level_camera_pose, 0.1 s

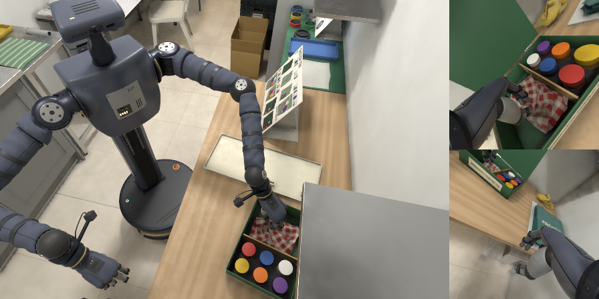R -335 867 166, 0 100 0, 92 0 -39, 36, tips 15 21 125, 24 72 126, 6 72 125, -10 40 66, -21 38 59. L 168 932 346, 2 100 -2, -70 3 72, 9, tips 15 -36 124, 24 -59 126, 6 -61 126, -10 -41 62, -21 -39 57. Base. Camera 1002, 0 81 59, 100 0 0
R416717292500600500592500461036t500500500i500500500m500500500r500500500l500500500 L542733337502600498430503572009t500500500i500500500m500500500r500500500l500500500 B500500500

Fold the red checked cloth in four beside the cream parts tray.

Ri501501501l500501499 L540735334503600498424504565029t500511500i500490499m500493500r500500501l501500502
